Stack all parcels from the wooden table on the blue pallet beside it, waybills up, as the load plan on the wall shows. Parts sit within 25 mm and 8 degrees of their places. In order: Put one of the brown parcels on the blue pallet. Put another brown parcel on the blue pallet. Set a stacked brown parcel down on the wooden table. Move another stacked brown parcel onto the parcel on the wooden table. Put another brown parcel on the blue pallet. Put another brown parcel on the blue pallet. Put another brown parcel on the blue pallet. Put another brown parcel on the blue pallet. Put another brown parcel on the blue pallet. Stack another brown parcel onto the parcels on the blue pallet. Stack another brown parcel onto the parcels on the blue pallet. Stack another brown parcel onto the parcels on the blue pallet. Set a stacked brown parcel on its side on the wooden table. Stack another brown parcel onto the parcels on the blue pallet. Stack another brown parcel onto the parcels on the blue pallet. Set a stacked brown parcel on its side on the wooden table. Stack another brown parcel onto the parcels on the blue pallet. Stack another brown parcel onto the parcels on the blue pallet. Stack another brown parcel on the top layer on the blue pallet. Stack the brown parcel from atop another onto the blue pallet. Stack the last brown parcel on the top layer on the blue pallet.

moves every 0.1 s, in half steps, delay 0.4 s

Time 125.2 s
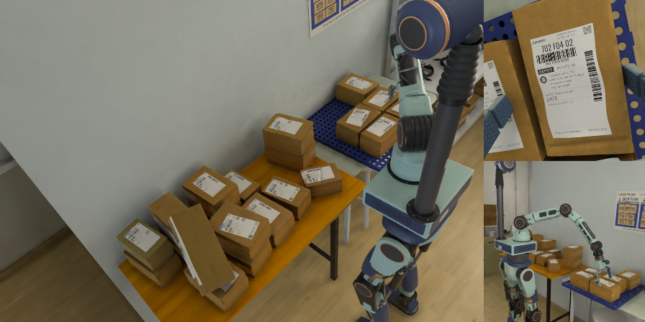C543 R648800630507595530568517429138e610673553

R498424496
R480418486500496500500
R458422473498492499500
R435444457498488499500
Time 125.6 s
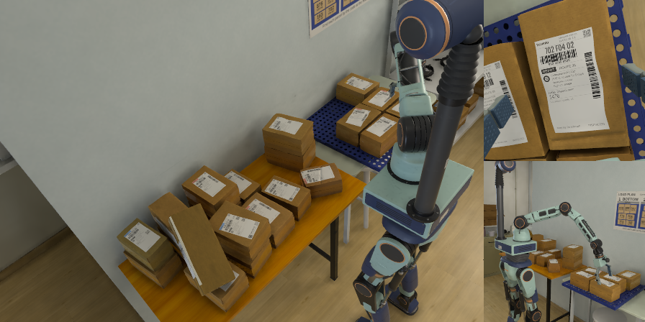C543 R648794630507595530568517429138e610670552

R416466446498482499500
R409480442497480498500
R407486441498480496500
R407490441498480496500
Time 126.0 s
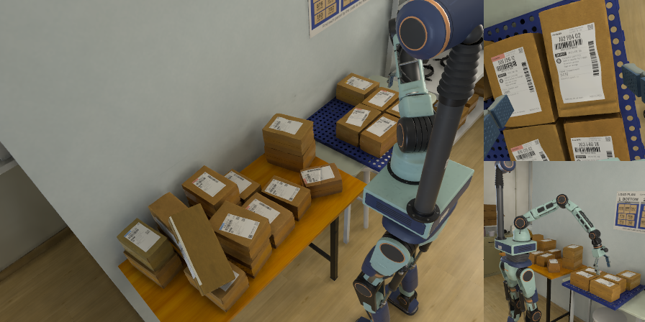C543 R642777626507595531571517432138e606656546

R407490441497480498500
R409490442497480498500
R407492441497480498500
R405492440497480498500
